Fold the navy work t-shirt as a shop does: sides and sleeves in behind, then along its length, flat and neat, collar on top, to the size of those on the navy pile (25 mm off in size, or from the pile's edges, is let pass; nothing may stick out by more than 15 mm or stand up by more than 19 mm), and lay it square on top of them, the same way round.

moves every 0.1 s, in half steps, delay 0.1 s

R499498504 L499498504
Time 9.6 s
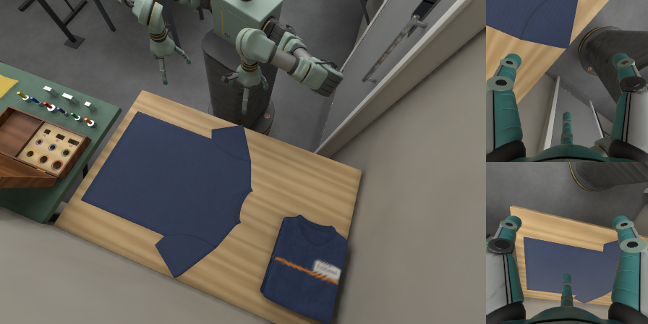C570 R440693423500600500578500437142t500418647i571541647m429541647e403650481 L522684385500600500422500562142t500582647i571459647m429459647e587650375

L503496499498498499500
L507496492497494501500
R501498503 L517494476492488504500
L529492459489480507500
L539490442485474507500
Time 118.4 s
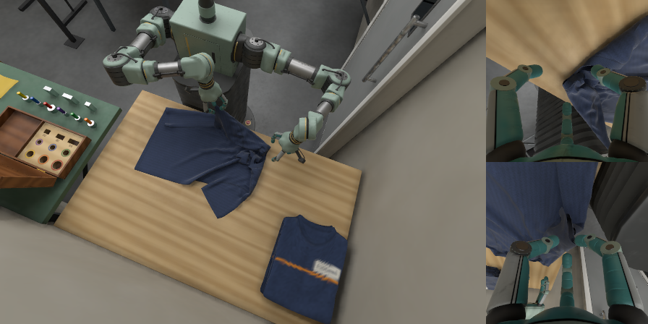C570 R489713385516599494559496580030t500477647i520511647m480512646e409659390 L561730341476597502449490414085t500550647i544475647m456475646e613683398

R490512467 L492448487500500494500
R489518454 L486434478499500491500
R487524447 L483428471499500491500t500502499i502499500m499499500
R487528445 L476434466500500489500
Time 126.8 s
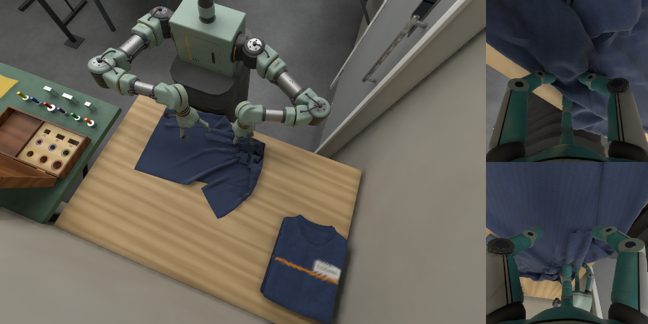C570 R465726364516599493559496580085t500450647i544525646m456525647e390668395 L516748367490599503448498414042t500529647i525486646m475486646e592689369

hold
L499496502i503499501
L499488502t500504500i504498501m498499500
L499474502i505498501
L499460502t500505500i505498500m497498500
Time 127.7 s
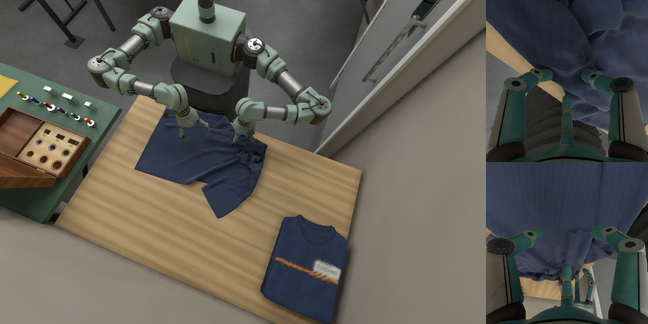C570 R465726364516599494559496580085t500450647i544525646m456525647e390668395 L517740367490599503448498414051t500534647i529484647m472484646e592685369

L499482502
hold
hold
hold
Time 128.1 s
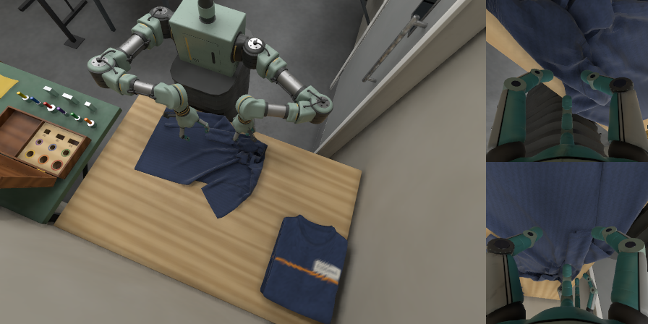C570 R465726364516599494559496580085t500450647i544525646m456525647e390668395 L517737367490599504448498414050t500533647i529484647m472484646e592684369

hold
R494498500t500501500i499500500 L501494498
R483498494500502500500m501500500 L501492492t500499500i499500500
R467498486501506503500t500505500i493496500m507496500 L505486480
R448498478503510503500t500503500i497498500m503498500 L508482471499500497500
R432498470502514505500t500506499i493496499m507496499 L511480462t500496499i495503499m505503499
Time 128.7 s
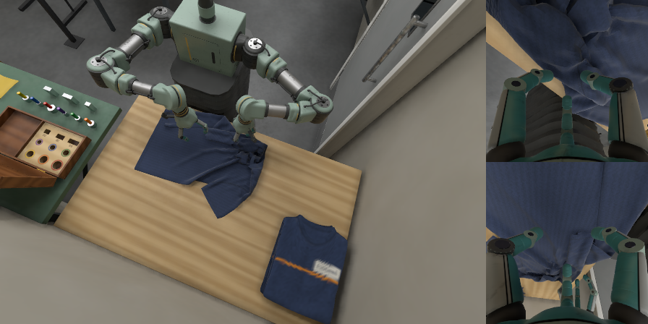C570 R462726363515599494561496579079t500452647i541524646m459524647e388668396 L517736365490599503448498414049t500532647i528484646m472484646e592683369

R421500464502516505500t500515498i483490497m516490497 L513480456498500495500t500499500i499501500m502501500
R418500461502516505500t500502500i497498500m503498500 L515480452498500495500t500496499i495503499m504502499
R416502460504518506500t500509499i489494499m511493498 L515482452498500495500t500501500i501500500m499499500
R416502460504518506500t500497501i505503502m495503502 L515484452498500495500t500500501i500500501m499499501
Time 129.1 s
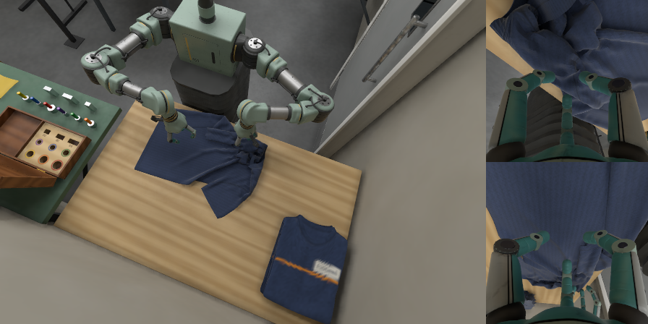C570 R449727356512599494568496574058t500461646i531518645m469518646e383667399 L520733357493600503448499414042t500530646i525486646m475486646e592681369

R418504461504518506500i501501501m499501501 L513486451498500495500t500501501i500500501m499499501e490486492
R421504460502516507500t500499501i504502501m496502501 L512488453498500495500t500496499i495502499m504502499e490482492
R423506460502516507500t500503500i499499500m501500500 L512490453498500495500t500499500i499500500m502501500e490484492
R425506461502516507500t500506499i493496498m508496498 L511494455498500495500t500499500e487494489
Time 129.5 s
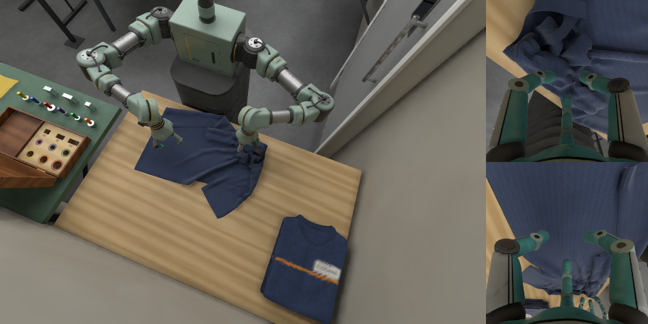C570 R435728349508600496575496566060t500461647i533519646m467519646e380667401 L522732349496600502448499414040t500529646i524486646m475485646e591679368

R424508463504518506500t500503500i497499500m503499500 L513494456498500495500i501500501m499499501e487498489
R425506461504518506500t500505499i495497499m505497499 L511494457498500495500i501500500m500500501e489494490
R426510464504518506500t500512497i487492496m513492496 L513498458498500495500i499500500e485494488
R428512462502518507500t500502500i500500501m500500501 L511500457t500496498i495503498m505503498
